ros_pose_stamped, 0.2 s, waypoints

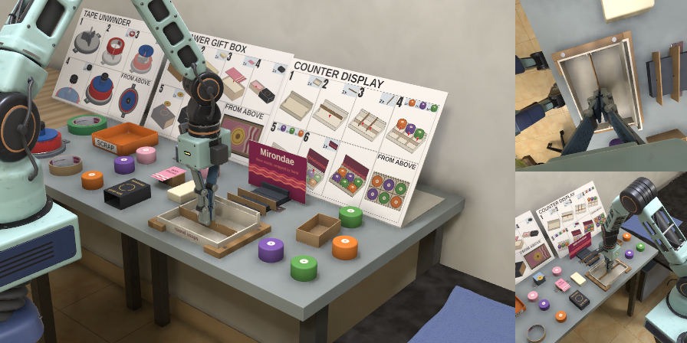R 461 0 35, 0 0 -100, 100 5 0, 1. Base. Camera -462 -1049 739, 66 64 -40, 70 -71 0
pose: {position: {x: 0.4612, y: 0.0000, z: 0.0352}, orientation: {x: 0.689, y: 0.725, z: 0.000, w: 0.002}}
gripper: {position: 0.0008}
base: {forward: 0.0000, left: 0.0000, turn_left: 0.000}

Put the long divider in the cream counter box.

pose: {position: {x: 0.4613, y: 0.0002, z: 0.0299}, orientation: {x: 0.688, y: 0.725, z: 0.001, w: 0.002}}
gripper: {position: 0.0002}
base: {forward: -0.0002, left: 0.0000, turn_left: 0.000}
